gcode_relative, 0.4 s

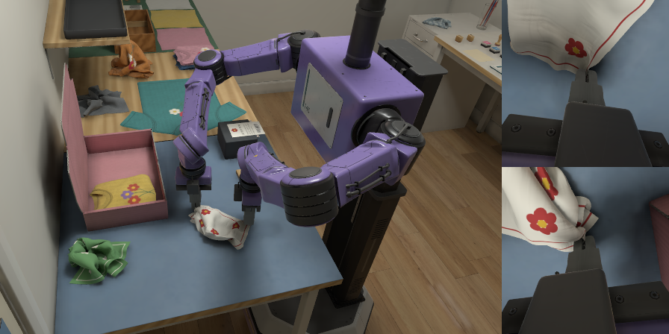R 457 -19 26, -5 1 -100, 96 -27 -5, 2. L 328 78 26, 1 5 -100, -29 -95 -5, 2. Base. Camera 632 825 896, -28 -71 -64, -95 31 7

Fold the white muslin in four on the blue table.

T1 G91 G1 X-7.8 Y-1.1 Z39.4 A0.2 B-3.6 C1.2 S2.9
T2 G91 G1 X3.3 Y10.7 Z39.1 A-4.1 B0.7 C-6.2 S2.7
